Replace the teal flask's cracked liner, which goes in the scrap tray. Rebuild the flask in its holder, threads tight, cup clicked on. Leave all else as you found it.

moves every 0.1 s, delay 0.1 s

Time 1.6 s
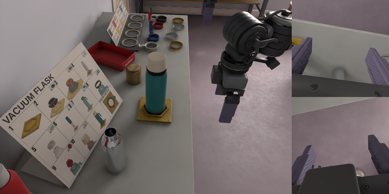C543 R561611481500600500511500599094e644570514 L553619367500600500488500401094e639573396

hold
B504497504
B513491514
B524482528
B535475540
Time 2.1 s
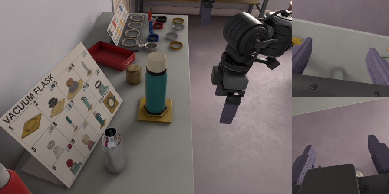C543 R558611480500600500508500600094e641570516 L553619366500600500491500400094e638573398

B543470548
B547468552
B547468551
B542471547
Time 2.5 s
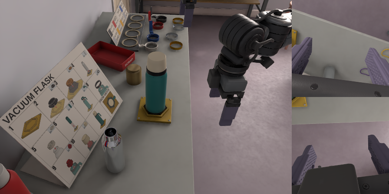C543 R538611478500600500493500600094e617570524 L550619365500600500506500400094e630573407

B534476539
B524483528
B512491514
hold
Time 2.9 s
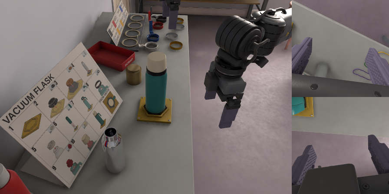C543 R524610474500600500483500598094e595570529 L549619363500600500517500401094e623573415

hold
hold
hold
hold
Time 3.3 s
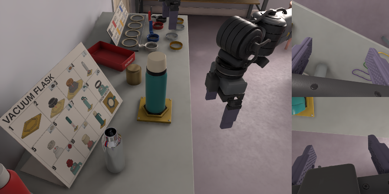C543 R524611474500600500483500598094e594570529 L549619363500600500517500401094e623573415

R501500501 L500499501500501500500
R504502509500502500500 L497497505500507500500
R508504519500505500500 L493493512500514500500
R513507532500507500500 L489488520500524500500
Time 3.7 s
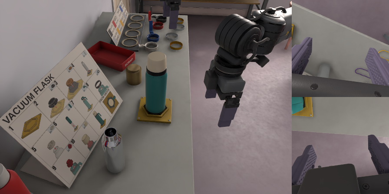C543 R525611476500600500485500599094e595570531 L548618364500600500510500400094e622573415

R518509540500509500500 L486485524500531500500
R520511545500511500500 L484486527500535500500
R520511546500511500500 L484488527500538500500
R521511547500511500500 L485494526500541500500
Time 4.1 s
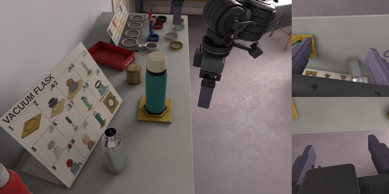C543 R533615495500600500500500600094e606574542 L542612375500600500462500408094e619572419

R521511547500511500500 L485498526500543500500
R521510547501511500500 L485501525500543500500
R520510547501511500500 L485502524500544500500
R520511547500512500500 L486502524500544500500
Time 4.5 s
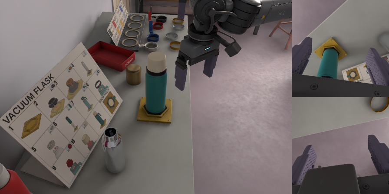C543 R542620516500600500517500599094e622575553 L535611386500600500413500451094e615571423

R521511546500511500500 L486502525500544499500
R520510544500510500500 L486502524500544500500
R517509540500510500500 L485502524501544500500
R513507531501508500500 L485502525501544500500
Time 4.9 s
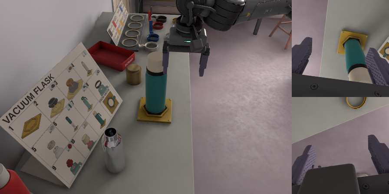C543 R551624536499600499533501594094e638573555 L529612397500600500402500518094e609570426

R508504520501505500500 L485501524500544500500
R504502510 L485502524500544500500
L486502524500544500500
L486502524500544500500
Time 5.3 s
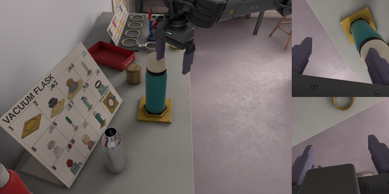C543 R555626544499600500539501592094e644571553 L522613408500600500436500577094e603567428

L486502525500543500500
L486502524501543500500
L485502524501544500500e487493497
L485502524500544500500e488493495
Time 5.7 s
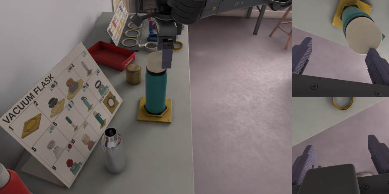C543 R554626544500600500539500592094e644571553 L515614419500600500499500600094e596563429

L486502524500544500500e484489493
L486501523500541500500
L488502521500537500500
L491502515501529500500
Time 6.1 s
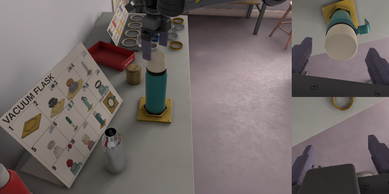C543 R554626544500600500539500592094e644571553 L509615430500600499560501580094e589558425

L494501509501518500500
L497500505500509500500
hold
hold
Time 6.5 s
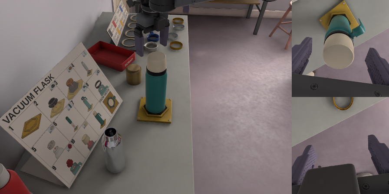C543 R554626544500600500539500592094e644571553 L507615434500600499578500562094e584554422

hold
L506505493
L511512486
L511525487
L506536492
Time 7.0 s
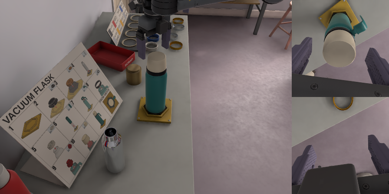C543 R554626544500600500539500592094e644571553 L509618430500600499578500563094e586556421

L503540497e502498476
L501538499e496494482
L499528499e494493489
L500517499e495494494
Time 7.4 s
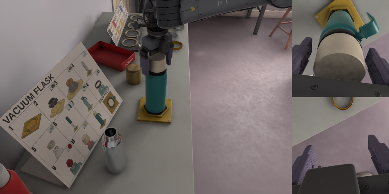C543 R554626544500600500539500592094e644571553 L511635429500600499578500563094e587555411

L500508500e497497497
L500503500
hold
hold
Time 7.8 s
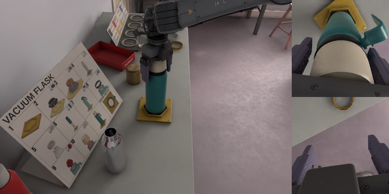C543 R554626544500600500539500592094e644571553 L511639428500600499578500563094e585554409

L500500500501500500460
L500501500501500500460
L500501500500500500460e497497499
L500500501500498500460e497497499
L499500500500489500460e498498499
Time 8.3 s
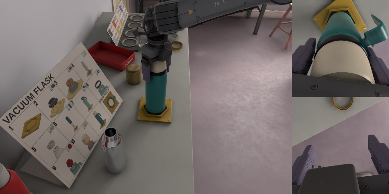C543 R555626544500600500539500592094e644571553 L511640428500600500578500563080e585553409

L500500500500478500490e499499499
L499500500500464500490
L499500500500452500490
L499500500500447500500
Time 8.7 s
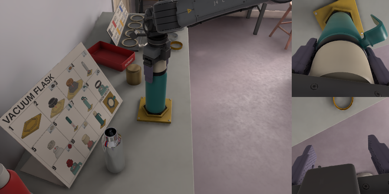C543 R554626543500600500539500592094e644571553 L511640428500600500555500583079e585553409

L499500500500447500500
L499500500500447500500e517515513
L500500500500448501500
L500500499500449501500
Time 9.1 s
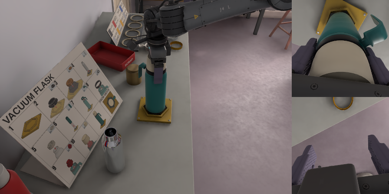C543 R554626543500600500539500592094e644571553 L511639428500600500477500597079e591559414

L500500499500448500500
L499500500500448500500
L500500500500449500500
L500500500500449500500
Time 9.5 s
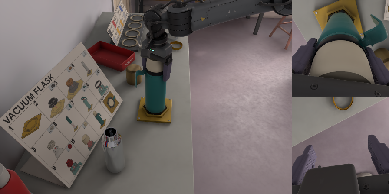C543 R554626544500600500539500592094e644571553 L511639428500600500414500551079e596563419

L500500500500449500500
L500500500500449500500
L500500500500448500500
L500500500500449500500
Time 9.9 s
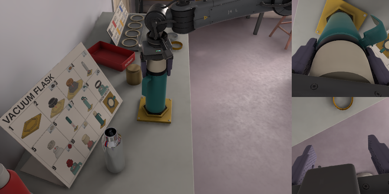C543 R554626544500600500539500592094e644571553 L511639428500600500403500474079e599565424

L499500500500449500500
L499500500500449500500e497497514
L500500500500448500500
L500500500500448501500
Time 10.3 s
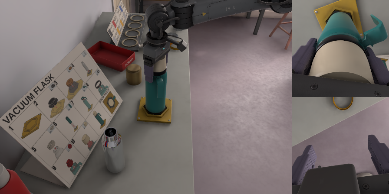C543 R554626544500600500539500592094e644571553 L511639428500600500451500413079e599565429

L499500499500449500500
L499500499500449500500
L500500500500449501500
L500500499500449501500
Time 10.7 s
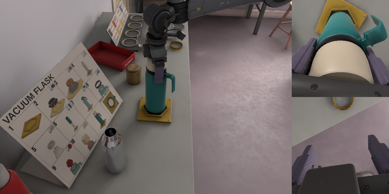C543 R554626544500600500539500592094e644571553 L511639428501600500528500404079e596562435

L499500500500449500500
L500500500500448500500e492493508
L500500500500448501500e500499502
L500500500500449501500e501500501
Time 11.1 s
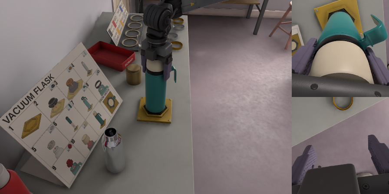C543 R554626544499600500539500592094e644571553 L511639428501600500588499453079e591559440

L499500500500449500500e499500500
L499500500500448500500e501501499
L500500500500448501500e501501500
L500500500500448501500e501500501
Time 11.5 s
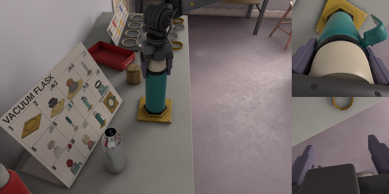C543 R554626543500600500539500592094e644571553 L511639428501600500595499530079e591559439

L499500500500448501500e501500500
L499500500500450501500e501501500
R500500500 L499500500500452500500e500500501
L499500500499462500500e500500500
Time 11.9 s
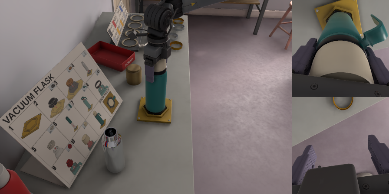C543 R555626544500600500539500592094e644571553 L511639428500600500545500589079e591559440

L499500500499475500500e501501500
L500500499500487501500
hold
hold
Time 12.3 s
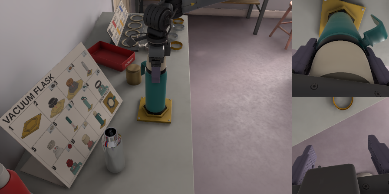C543 R555626544500600500539500592094e644571553 L511639428500600501506499600079e592559439

hold
L499500500499500500515
hold
hold
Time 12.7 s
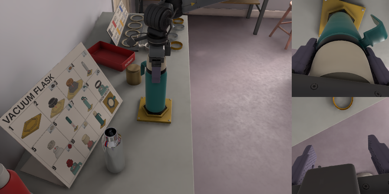C543 R555626544500600500539500592094e644571553 L511639429500600500505500600079e591559440

hold
hold
hold
L500495500
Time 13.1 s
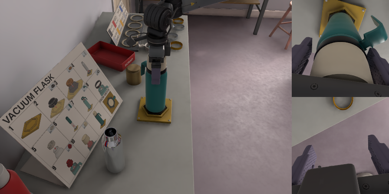C543 R554626544500600500539500592094e644571553 L511639428500600500505500600094e591559440

L500485500
L500481500500508500500
L500483500500523500500
L501489499500536500500
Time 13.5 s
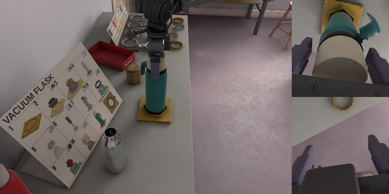C543 R554626544500600500539500592094e644571553 L511632428500600500515500599094e592560438

L500495500500545499500
L500499501500550499500
L500500500501551500500
L500500500501551500500
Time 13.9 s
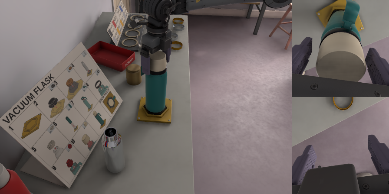C543 R554626543500600500539500592094e644571553 L511630429500600499576500565094e596563433

L500500499500551500500
L500500500500551500500
L500500500501551500500
L500500500501551500500
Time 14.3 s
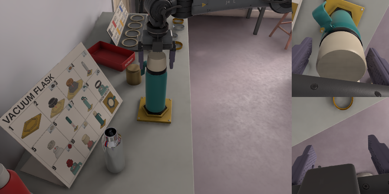C543 R555626543500600500539500592094e644571553 L511630428500600499600500491094e600565429

L500500500500550500500
L500500500500550500500
L500500500500551500500
L500500500500551500500
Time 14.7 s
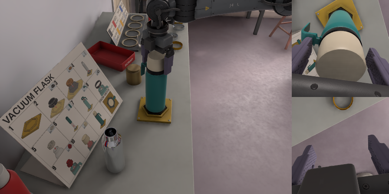C543 R555626544500600500539500592094e644571553 L511630428500600500564500423094e601566426

L500500500500551500500e494496492
L499500500500551499500
L499500500501551499500
L500500501501550500500
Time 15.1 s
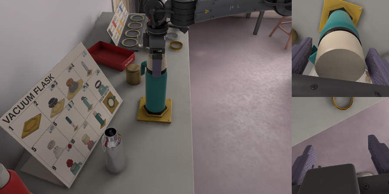C543 R554626543500600500539500592094e644571553 L511630428500600499489499401094e599565423

L501500500500550500500
L500500500500551500500
L499500500500551500500
L500500500500551499500
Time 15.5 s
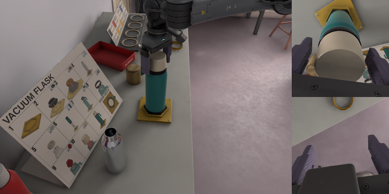C543 R554626543500600500539500592094e644571553 L511630428500600500422499438094e595562419

L501500500500551499500
L500499500501551500500
L500500500501551500500
L500500500500551500500
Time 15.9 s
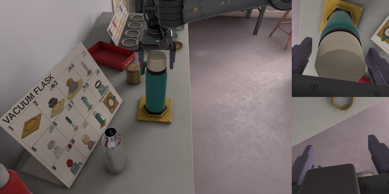C543 R555626544500600500539500592094e644571553 L511630428500600500401500513094e589557413

L500500500500550500500
L500500500500550499500
L500500500500551499500
L499500500500550500500
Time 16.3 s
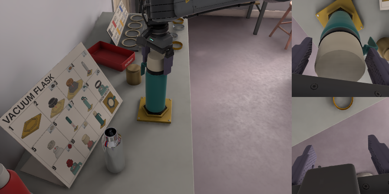C543 R555626543500600500539500592094e644571553 L511630428500600500439500579094e584551407

L500500500500548500500e495493493
L500504499500539500500
L500513500501524500500
L500518500501511500500
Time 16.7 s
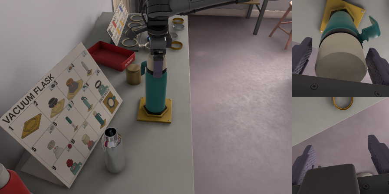C543 R554626543500600500539500592094e644571553 L511632428500600500499500600094e581547404

L500518501
L500513501500500500478
L500506500
hold
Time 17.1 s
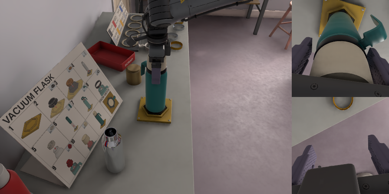C543 R555626544500600500539500592094e644571553 L511639428500600500505500600094e580547406

hold
L500500500
hold
hold
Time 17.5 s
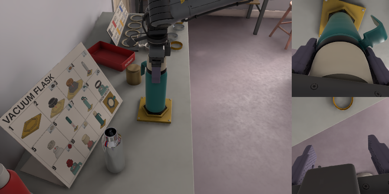C543 R554626544500600500539500592094e644571553 L511639428500600500505500600079e580547406

L500500500500500500492
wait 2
L500500500500489500500
L500500500500476500500
L500500500500462500500
L500500500500452500500
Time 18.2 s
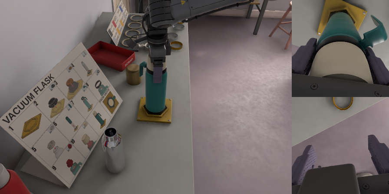C543 R555626544500600500539500592094e644571553 L511639428500600500487500599079e581548406

L500500500500448500500e513514508
L500500500500447500500
L500500500500447501500
L499500500500447500500
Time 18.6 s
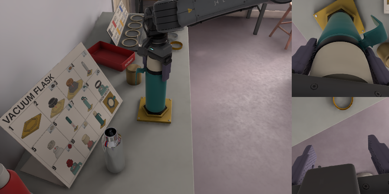C543 R555626544500600500539500592094e644571553 L511639428500600500421500562079e586554410

L499500500500447500500
L500500500500447501500
L500500500500447501500
L499500501500447500500
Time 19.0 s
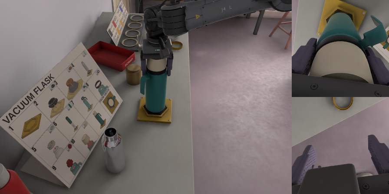C543 R555626544500600500539500592094e644571553 L511638428500600500401500484079e592559414

L499500500500447500500
L499500500500447501500
L499500500500447501500
L499500500500447501500
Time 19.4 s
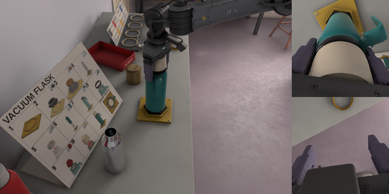C543 R555626544500600500539500592094e644571553 L511638428500600500445500417079e597564420

L499500499500447500500
L499499499500447500500
L499499499500447500500
L499500500500447500500
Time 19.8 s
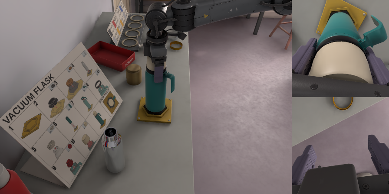C543 R555626544500600500539500592094e644571553 L511638428500600500523500403079e600565425

L500500500500447500500
L500500500500447501500
L500500500500447500500
L499499500500447500500
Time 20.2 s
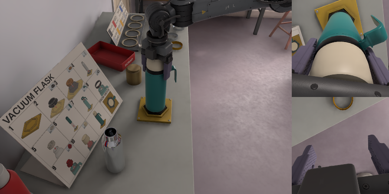C543 R554626544500600500539500592094e644571553 L511638428500600500587500451079e599565430

L499499500500447500500
L500499500500448501500
L500499500499449501500
L499499499500451500500
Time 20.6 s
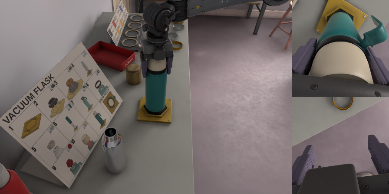C543 R555626544500600500539500592094e644571553 L511638428500600500595500530079e595562436

L499499499500461500500
L500499500499474500500e497498503
L500499500499487500500
L500499499500496500500
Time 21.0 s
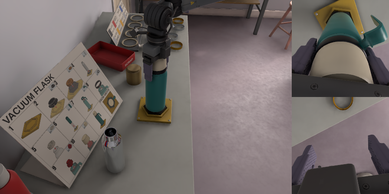C543 R554626544500600500539500592094e644571553 L511638429500600500561500579079e591559440

hold
hold
L499493500
L499486500
